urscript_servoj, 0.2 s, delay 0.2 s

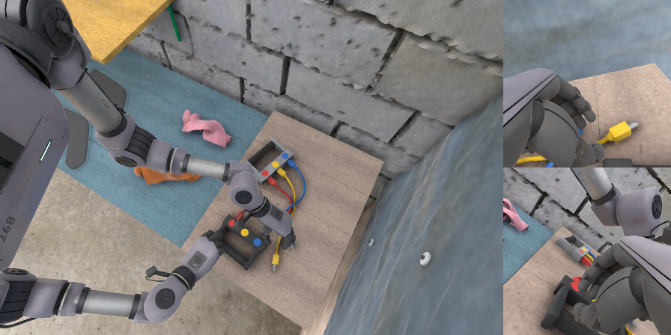R joints -24 -8 90 -117 57 78, 284 17 79, 18 38 -91, 40 82 42, 14, tips 15 35 123, 22 64 124, 5 63 124, -11 40 65, -27 38 59. L joints -1 -3 77 -149 40 160, 475 46 58, 3 -37 -93, -99 13 -8, 28, tips 15 -25 124, 22 -68 125, 5 -68 126, -11 -40 66, -27 -38 59. Torso joints 613. Base. Camera 433 -95 917, -7 40 -91, 99 14 -2
servoj([-0.4270, -0.1469, 1.5721, -2.0453, 0.9935, 1.3570]) # right
rq_move(218) # right
set_thumb([0.015, 0.035, 0.123]) # right
set_index([0.022, 0.064, 0.124]) # right
set_middle([0.005, 0.063, 0.124]) # right
set_ring([-0.011, 0.040, 0.065]) # right
set_little([-0.027, 0.038, 0.059]) # right
servoj([-0.0101, -0.0579, 1.3501, -2.6050, 0.7007, 2.8010]) # left
rq_move(181) # left
set_thumb([0.015, -0.025, 0.124]) # left
set_index([0.022, -0.068, 0.125]) # left
set_middle([0.005, -0.068, 0.126]) # left
set_ring([-0.011, -0.040, 0.066]) # left
set_little([-0.027, -0.038, 0.059]) # left
set_torso([0.613])
set_base([0.000, 0.000, 0.0000])

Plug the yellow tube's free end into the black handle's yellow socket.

servoj([-0.4255, -0.1458, 1.5689, -2.0417, 0.9934, 1.3546]) # right
rq_move(228) # right
set_thumb([0.015, 0.030, 0.125]) # right
set_index([0.022, 0.063, 0.125]) # right
set_middle([0.005, 0.062, 0.125]) # right
set_ring([-0.011, 0.040, 0.064]) # right
set_little([-0.027, 0.038, 0.060]) # right
servoj([-0.0014, -0.0808, 1.3247, -2.6614, 0.6480, 2.8578]) # left
set_thumb([0.015, -0.025, 0.125]) # left
set_index([0.022, -0.067, 0.125]) # left
set_ring([-0.012, -0.040, 0.066]) # left
set_base([0.000, 0.000, -0.0001])
